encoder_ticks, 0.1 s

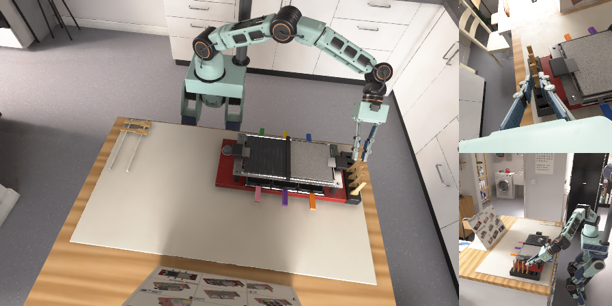R joints -67 55 8 54 -55 67 92, 450 612 134, 71 -2 -70, 0 -100 2, 19. Torso joints 353. Base. Camera 1040 194 892, -57 -4 -82, -13 99 4
1286,2669,2134,2665,1420,2805,3090,19,353,0,0,2048

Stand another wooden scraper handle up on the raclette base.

1286,2668,2134,2667,1420,2803,3091,24,353,0,0,2048
